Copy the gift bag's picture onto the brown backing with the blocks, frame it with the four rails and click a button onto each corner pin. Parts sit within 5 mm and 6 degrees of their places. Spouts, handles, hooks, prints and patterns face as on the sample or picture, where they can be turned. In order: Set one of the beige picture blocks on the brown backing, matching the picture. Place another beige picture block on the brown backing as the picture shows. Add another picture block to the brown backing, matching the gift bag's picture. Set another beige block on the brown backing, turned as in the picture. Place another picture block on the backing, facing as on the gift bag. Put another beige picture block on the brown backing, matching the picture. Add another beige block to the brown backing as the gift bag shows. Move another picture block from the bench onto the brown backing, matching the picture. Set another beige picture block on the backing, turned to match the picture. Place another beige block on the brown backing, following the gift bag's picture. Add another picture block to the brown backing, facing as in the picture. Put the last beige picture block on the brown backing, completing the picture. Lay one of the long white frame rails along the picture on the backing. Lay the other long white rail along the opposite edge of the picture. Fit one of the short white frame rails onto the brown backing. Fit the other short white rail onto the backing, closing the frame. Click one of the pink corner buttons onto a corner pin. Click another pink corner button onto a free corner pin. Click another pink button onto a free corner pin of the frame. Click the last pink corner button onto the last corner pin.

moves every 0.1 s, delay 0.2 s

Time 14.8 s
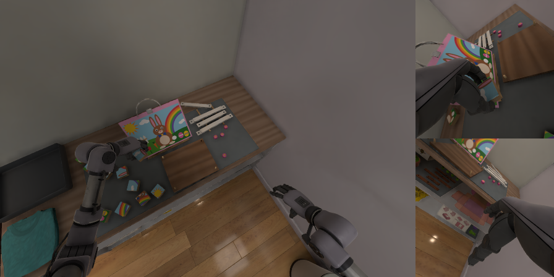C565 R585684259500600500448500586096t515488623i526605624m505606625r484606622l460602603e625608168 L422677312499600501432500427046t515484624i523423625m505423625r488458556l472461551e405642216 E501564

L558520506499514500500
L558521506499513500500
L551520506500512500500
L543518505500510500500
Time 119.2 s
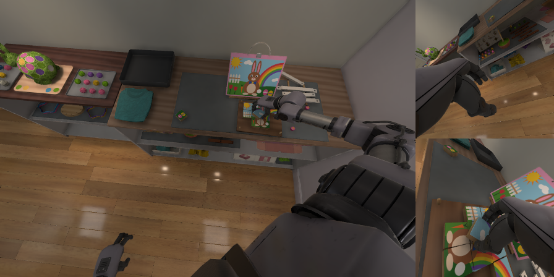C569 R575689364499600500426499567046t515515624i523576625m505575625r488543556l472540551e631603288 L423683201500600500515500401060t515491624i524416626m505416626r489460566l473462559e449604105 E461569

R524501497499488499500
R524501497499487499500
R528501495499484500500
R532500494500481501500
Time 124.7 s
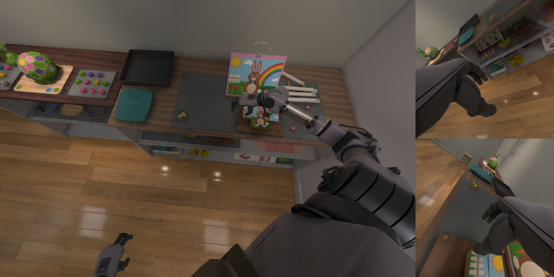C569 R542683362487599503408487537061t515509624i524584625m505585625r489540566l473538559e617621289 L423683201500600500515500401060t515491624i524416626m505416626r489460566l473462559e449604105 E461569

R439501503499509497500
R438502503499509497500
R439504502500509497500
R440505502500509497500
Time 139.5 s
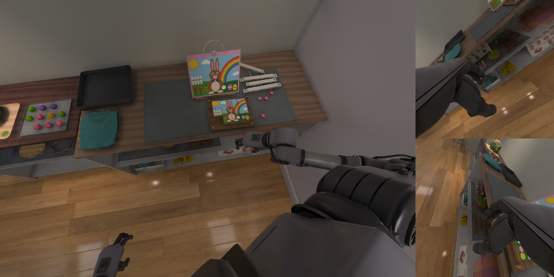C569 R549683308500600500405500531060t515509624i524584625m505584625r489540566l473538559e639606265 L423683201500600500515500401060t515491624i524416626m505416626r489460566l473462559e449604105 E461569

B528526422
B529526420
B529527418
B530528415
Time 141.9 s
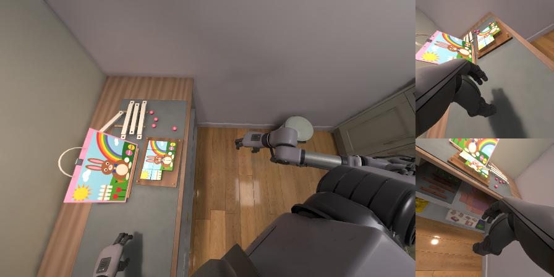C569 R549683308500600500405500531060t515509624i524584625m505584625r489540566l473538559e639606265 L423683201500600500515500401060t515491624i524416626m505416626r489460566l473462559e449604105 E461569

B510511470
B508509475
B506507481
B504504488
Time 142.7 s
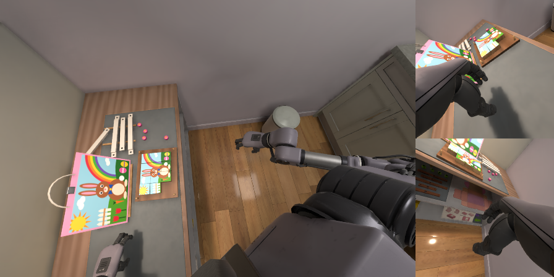C569 R549683308500600500405500531060t515509624i524584625m505584625r489540566l473538559e639606265 L423683201500600500515500401060t515491624i524416626m505416626r489460566l473462559e449604105 E461569

L487501500m500501500
L472501500501501501500t500498500i500501500
L456501500t501492500i500503500m500504499r500500499l500500499
L448501500502501501500t500499500i500501500m500501500r500500501l500500501
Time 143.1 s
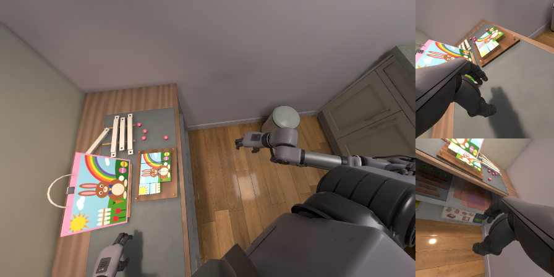C569 R549683308500600500405500531060t515509624i524584625m505584625r489540566l473538559e639606265 L421683201500600500515500401060t515491624i524416626m505416626r489460566l473462559e447603105 E461569

L443501500502501502500i500501500r500500501l500500501
L439500499502501502500t500502500m500499500
L437501500502501502500t500501500
L437501503502501503500
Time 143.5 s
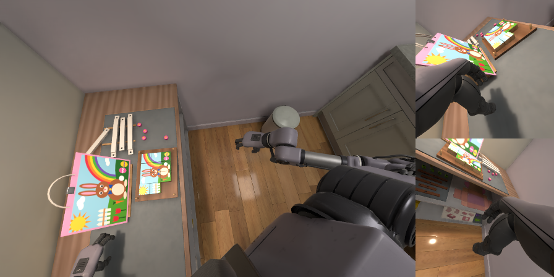C569 R549683308500600500405500531060t515509624i524584625m505584625r489540566l473538559e639606265 L401683200499600502513502401055t515488624i524418626m505418626r489460566l473462560e430593111 E461569

L443501513504500503500
L448501525505499504500
L454502537506498506500
L459503545507498507500
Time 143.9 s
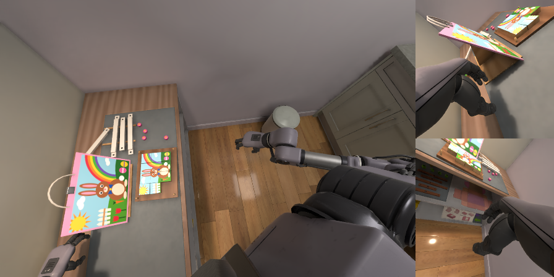C569 R549683308500600500405500531060t515509624i524584625m505584625r489540566l473538559e639606265 L377683201496600505512505401056t515489624i524418626m505418625r489460566l473462560e426603119 E461569

L461505548507497507500
L461507548507497507500
L462509546507497507500
L466510543506497507500
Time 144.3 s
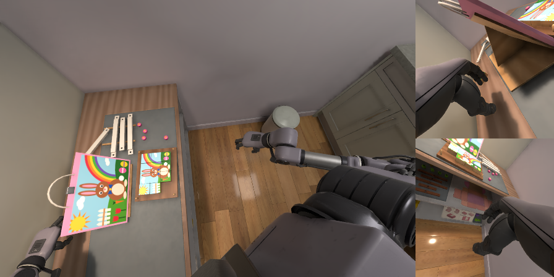C569 R549683308500600500405500531060t515509624i524584625m505584625r489540566l473538559e639606265 L356685219487598516514517403056t515489624i524418626m505418625r489460566l473462560e427625141 E461569

L472509536505498506500
L478508527503498505500
L487505514
L495503504500499502500
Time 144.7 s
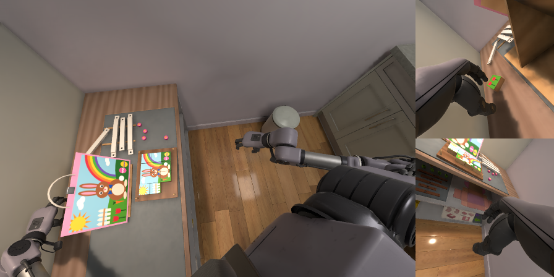C569 R549683308500600500405500531060t515509624i524584625m505584625r489540566l473538559e639606265 L341688237479595525515528405056t515489624i524418626m505418625r489460566l473462560e423631167 E461569

L499501499
hold
Li500499500
Lt516494501i501490499m500496501r500500501
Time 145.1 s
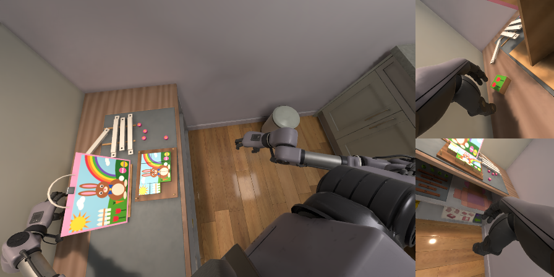C569 R549683308500600500405500531060t515509624i524584625m505584625r489540566l473538559e639606265 L337690241476594525515529406056t515489624i524418626m505418625r489460566l473462560e421630173 E461569

Lt542470493i503472494m500480501r500501515l500501506
Lt553447477i505452482m500456496r499474547l499492528
Lt535432460i505453475m500442481r494423546l492456543
Lt500436458i503470479m500453476r492403516l484420520
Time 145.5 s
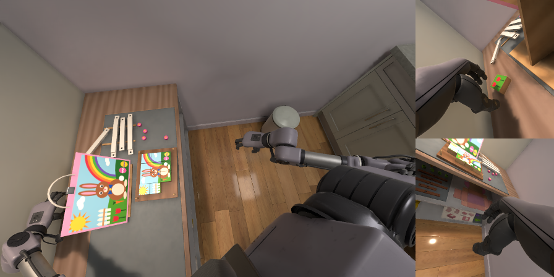C569 R549683308500600500405500531060t515509624i524584625m505584625r489540566l473538559e639606265 L337690241476594525516529406057t525486625i524411625m505415626r489460567l473462560e422630173 E461569

Lt483459472r493428487l485430498
Lt484481488m500495495r497470483
Lt491496500i500503503m500510509r499491492
Lt495506509i499512511m500552523r502522513l501504503
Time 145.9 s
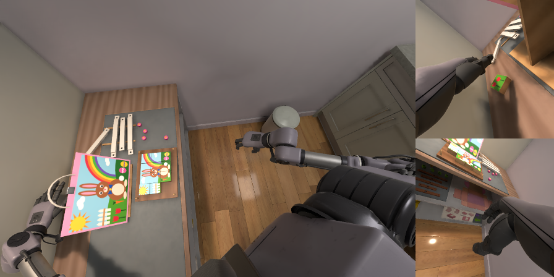C569 R549683308500600500405500531060t515509624i524584625m505584625r489540566l473538559e639606265 L337689241476594525516529406034t564403578i530359599m505349605r481368609l459391597e422630173 E461569

Lt490514515i497523518m500597499r507577512l509541514
Lt482519515i498521515m500593456r508599473l516576493
Lt481517510i498519511m500553442r505569444l514569460
Lt487510505r501524447l506535454
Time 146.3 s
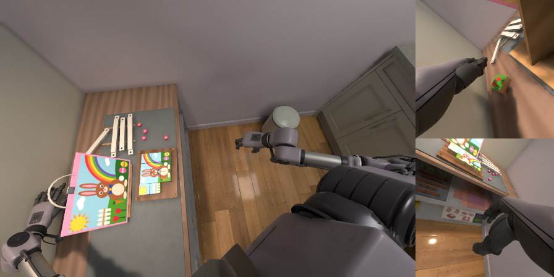C569 R549683308500600500405500531060t515509624i524584625m505584625r489540566l473538559e639606265 L337690241476594525516529406000t553404584i529371610m505408626r484393619l460396599e422630173 E461569

Lt495505502l501507474
Lt497502500m500500493r500500492l500500491
L500502500t498501499m500499495l500500496
L502512500t499501500l500499497
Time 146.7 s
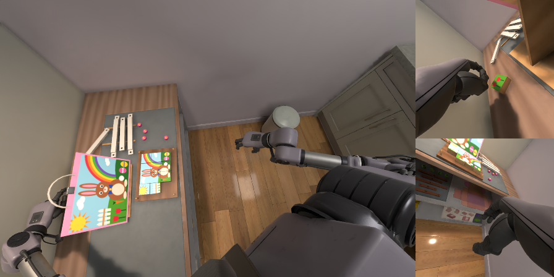C569 R549683308500600500405500531060t515509624i524584625m505584625r489540566l473538559e639606265 L337690241476594525516529406000t534420594i527389621m505461569r489463561l473464559e422630173 E461569

L503523500
L503527501
L501524501
L501520500
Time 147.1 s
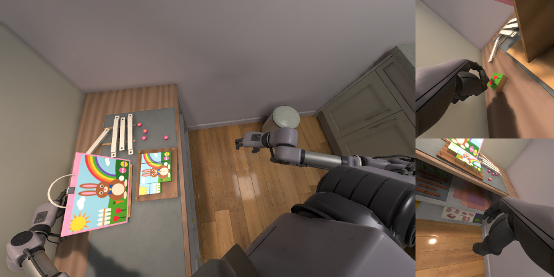C569 R549683308500600500405500531060t515509624i524584625m505584625r489540566l473538559e639606265 L338694241476594525516529406000t533422594i527389621m505460564r489463558l473464555e422630175 E461569

L500515500
L500508500
hold
Li500502501
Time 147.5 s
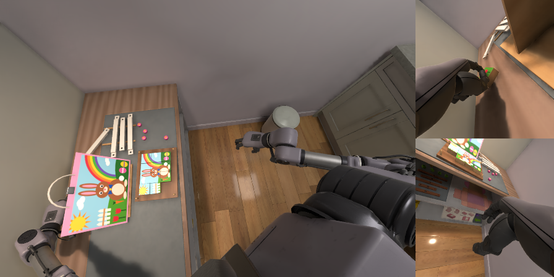C569 R549683308500600500405500531060t515509624i524584625m505584625r489540566l473538559e639606265 L339702241476594525516529406000t533422594i527389621m505460564r489463558l473464554e420628181 E461569

hold
L500501497i500503501
L502502487i500504501
L504502476
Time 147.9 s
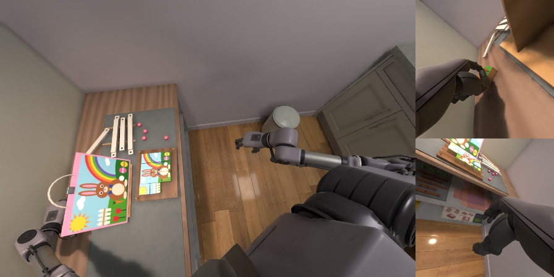C569 R549683308500600500405500531060t515509624i524584625m505584625r489540566l473538559e639606265 L338703241475593526516530406000t533422594i527388621m505460564r489463558l473464554e419628182 E461569

L505502468i500504502
L506502467500500500500
L506502468i499505502
L506502467i499506502
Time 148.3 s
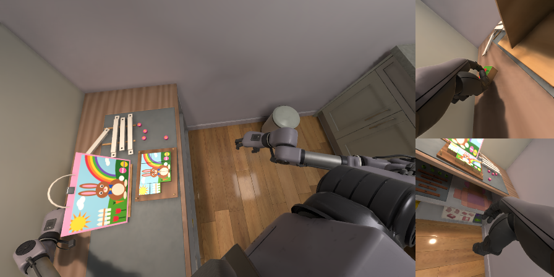C569 R549683308500600500405500531060t515509624i524584625m505584625r489540566l473538559e639606265 L340704231475593526516530406000t533422594i527387620m505460564r489463558l473464554e421630173 E461569

L505502467i499506502
L505502466i499507503
L506503467
L506503466
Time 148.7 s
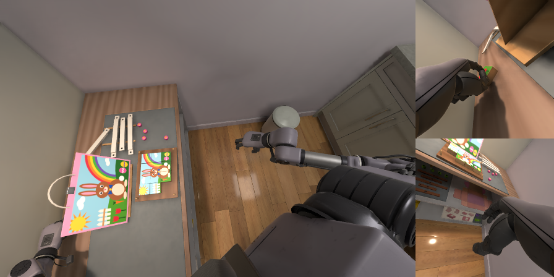C569 R549683308500600500405500531060t515509624i524584625m505584625r489540566l473538559e639606265 L342704218475593526516531406000t533422594i527388620m505460564r489463558l473464554e424630160 E461569

L506502467
L506502467
L506503467
L506503467
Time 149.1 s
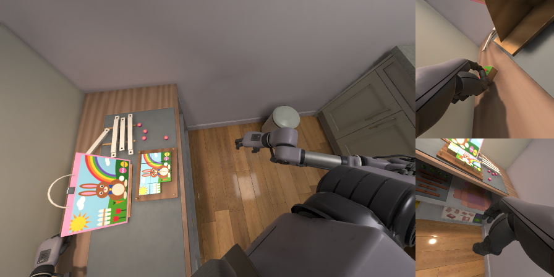C569 R549683308500600500405500531060t515509624i524584625m505584625r489540566l473538559e639606265 L344704205475593526516531406000t533422594i527388621m505460564r489463558l473464554e425627149 E461569

L506502467
L506502470i499508502
L504503480
L502503491i499508502
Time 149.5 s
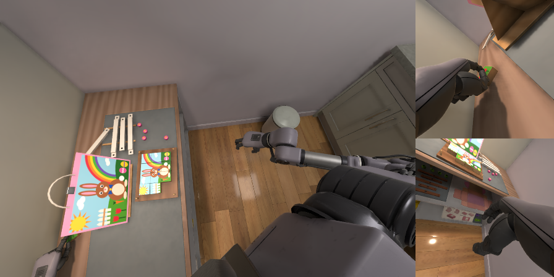C569 R549683308500600500405500531060t515509624i524584625m505584625r489540566l473538559e639606265 L346704194475593526516531406000t533422594i527388621m505460564r489463558l473464554e425622140 E461569

Li499509503
hold
L501501499
L501493499498500499500
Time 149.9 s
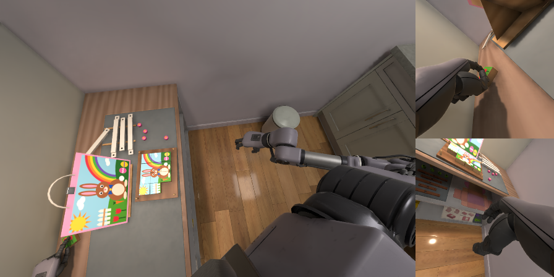C569 R549683308500600500405500531060t515509624i524584625m505584625r489540566l473538559e639606265 L347704189475593527516531406000t533422594i527389621m505460564r489463558l473464554e425621137 E461569

L501483499497500499500
L500471499
L502465501i500496499
L516468506498500498500i501493498
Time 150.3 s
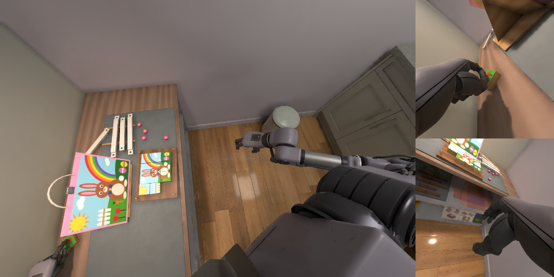C569 R549683308500600500405500531060t515509624i524584625m505584625r489540566l473538559e639606265 L347699189476594524516529406000t533422594i526397624m505460564r489463558l473464554e425618134 E461569

L531478512496499496500
L540489514496498496500
L541495514496498496500
L542497512496499496500i500499500
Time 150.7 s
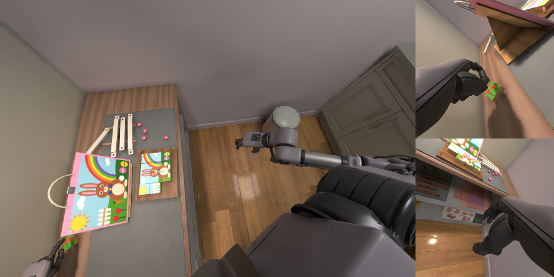C569 R549683308500600500405500531060t515509624i524584625m505584625r489540566l473538559e639606265 L353688191478595521518525405000t533422594i526391622m505460564r489463558l473464554e424604122 E461569

L545497511496500496500
L550497509496501495500
L556497507496501495500
L557496505495502495500
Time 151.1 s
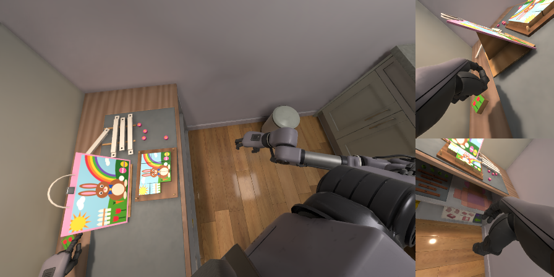C569 R549683308500600500405500531060t515509624i524584625m505584625r489540566l473538559e639606265 L374686197484598514520517403000t533422594i526390622m505460564r489463558l473464554e428598115 E461569

L560496505494502494500
L558496505494502494500
L556496504495502494500
L553497504495502495500
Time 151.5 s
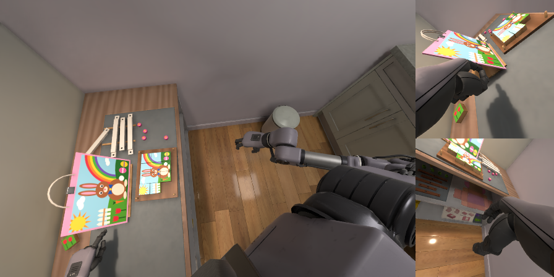C569 R549683308500600500405500531060t515509624i524584625m505584625r489540566l473538559e639606265 L399685199492599506518508402000t533422594i526390622m505460564r489463558l473464554e434596110 E461569

L544498503496502496500
L535498504497502496500
L521498502
L509499501499501498500
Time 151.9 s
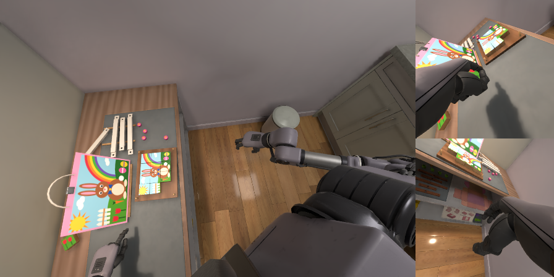C569 R549683308500600500405500531060t515509624i524584625m505584625r489540566l473538559e639606265 L418684201498600501517501401000t533422594i526390622m505460564r489463558l473464554e447603106 E461569

hold
hold
hold
B500500503
